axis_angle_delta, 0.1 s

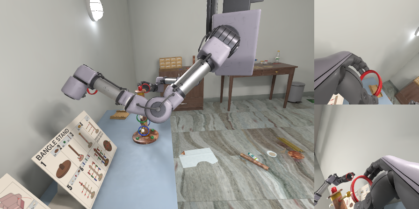R 566 -141 1044, -29 96 0, 83 26 50, 63, tips 16 5 125, 24 82 126, 5 83 125, -12 43 56, -28 40 50. L 638 304 1172, 0 -94 -34, -100 0 0, 62, tips 15 -9 124, 24 -86 125, 5 -87 125, -12 -42 56, -28 -40 51. Base. Camera 3 950 1380, 38 -85 -36, -92 -37 -7

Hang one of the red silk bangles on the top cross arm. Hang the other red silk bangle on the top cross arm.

right position: 0.1 -0.1 0.1; rotation: -0.68 -0.24 -0.70 0.2; gripper: 4.8; thumb: 0.0 1.2 0.0; index: -0.1 -0.6 0.0; middle: 0.0 -0.6 0.0; ring: 0.0 0.0 0.0; little: 0.0 0.0 0.0
left position: 0.1 -0.1 0.0; rotation: -0.57 -0.17 -0.80 0.1; gripper: 4.7; thumb: 0.1 -1.1 -0.1; index: 0.0 0.7 0.0; middle: 0.0 0.7 -0.1; ring: 0.0 0.0 0.0; little: 0.0 0.0 0.0
base: -2.1 0.9 3.8
